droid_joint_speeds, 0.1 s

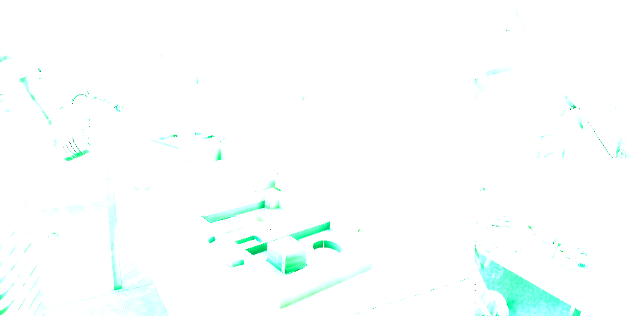R joints 7 24 114 5 -74 -21, 482 -393 83, 16 -52 -84, 95 30 0, 59, tips 15 -4 125, 15 97 126, 6 43 74, -10 40 66, -21 39 59. Torso joints 376. Base. Camera -1240 -700 495, 95 -8 -31, -8 -100 2

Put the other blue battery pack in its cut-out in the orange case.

[0.05, 0.00, -0.05, 0.02, 0.01, -0.02, 0.38, 0.000, 0.000, 0.000, 0.000, 0.000, 0.000, 0.000, 0.000, 0.000, 0.000, 0.000, 0.000, 0.000, 0.000, 0.000, 0.000, 0.000, 0.000, 0.00]
